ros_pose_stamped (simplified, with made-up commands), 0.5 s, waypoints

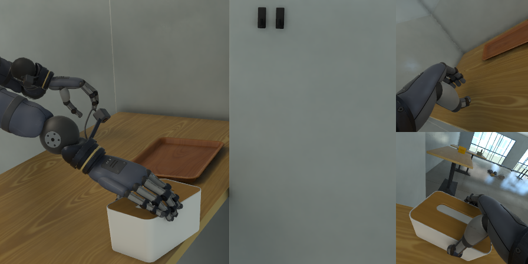R 392 -787 825, 41 4 -91, 55 -81 21, 96, tips 15 -14 120, 21 114 119, 4 111 122, -13 112 118, -28 115 95. L 446 -61 844, 41 -14 -90, -86 26 -44, 34, tips 15 -22 124, 21 -71 125, 4 -71 125, -13 -72 122, -28 -73 110. Camera 66 -1748 1291, 39 87 -30, 91 -41 -2
right_pose: {position: {x: 0.3918, y: -0.7868, z: 0.8247}, orientation: {x: 0.929, y: 0.306, z: 0.203, w: 0.045}}
right_gripper: {position: 0.0960}
right_thumb: {thumb_x: 0.0155, thumb_y: -0.0140, thumb_z: 0.1199}
right_index: {index_x: 0.0211, index_y: 0.1142, index_z: 0.1187}
right_middle: {middle_x: 0.0040, middle_y: 0.1111, middle_z: 0.1222}
right_ring: {ring_x: -0.0125, ring_y: 0.1123, ring_z: 0.1181}
right_little: {little_x: -0.0281, little_y: 0.1145, little_z: 0.0947}
left_pose: {position: {x: 0.4463, y: -0.0612, z: 0.8443}, orientation: {x: -0.580, y: 0.783, z: -0.184, w: 0.128}}
left_gripper: {position: 0.0338}
left_thumb: {thumb_x: 0.0150, thumb_y: -0.0222, thumb_z: 0.1240}
left_index: {index_x: 0.0211, index_y: -0.0712, index_z: 0.1250}
left_middle: {middle_x: 0.0044, middle_y: -0.0708, middle_z: 0.1250}
left_ring: {ring_x: -0.0126, ring_y: -0.0720, ring_z: 0.1219}
left_little: {little_x: -0.0276, little_y: -0.0734, little_z: 0.1095}

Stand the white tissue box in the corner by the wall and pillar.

right_pose: {position: {x: 0.3936, y: -0.7868, z: 0.8483}, orientation: {x: 0.930, y: 0.303, z: 0.201, w: 0.044}}
right_thumb: {thumb_x: 0.0140, thumb_y: 0.0019, thumb_z: 0.1242}
right_index: {index_x: 0.0203, index_y: 0.0977, index_z: 0.1239}
right_middle: {middle_x: 0.0041, middle_y: 0.1007, middle_z: 0.1241}
right_ring: {ring_x: -0.0125, ring_y: 0.1068, ring_z: 0.1204}
left_pose: {position: {x: 0.4466, y: -0.0620, z: 0.8444}, orientation: {x: -0.576, y: 0.786, z: -0.183, w: 0.127}}
left_thumb: {thumb_x: 0.0150, thumb_y: -0.0210, thumb_z: 0.1235}
left_index: {index_x: 0.0210, index_y: -0.0707, index_z: 0.1250}
left_middle: {middle_x: 0.0044, middle_y: -0.0709, middle_z: 0.1250}
left_little: {little_x: -0.0276, little_y: -0.0736, little_z: 0.1095}
